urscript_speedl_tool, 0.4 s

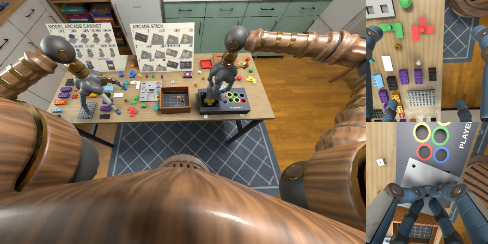R 200 572 471, 1 100 0, -56 1 -83, 16, tips 0 -16 178, 19 2 179, -1 20 179, -20 -2 179. L -410 552 385, 0 100 0, 69 0 -72, 195, tips 0 110 179, 110 0 179, 0 -110 179, -110 0 179. Base. Camera 1522, 0 91 41, 100 0 0

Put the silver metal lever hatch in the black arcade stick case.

speedl(in_tool([-0.034, 0.030, 0.027, 0.00, 0.00, -0.02]), a=5) # right
rq_move(253) # right
set_thumb([0.000, 0.000, 0.000]) # right
set_index([0.000, 0.000, 0.000]) # right
set_middle([0.000, 0.000, 0.000]) # right
set_ring([0.000, 0.000, 0.000]) # right
speedl(in_tool([0.000, -0.001, 0.001, 0.00, 0.00, 0.00]), a=5) # left
rq_move(0) # left
set_thumb([0.000, 0.000, 0.000]) # left
set_index([0.000, 0.000, 0.000]) # left
set_middle([0.000, 0.000, 0.000]) # left
set_ring([0.000, 0.000, 0.000]) # left
set_base([0.000, 0.000, 0.000])
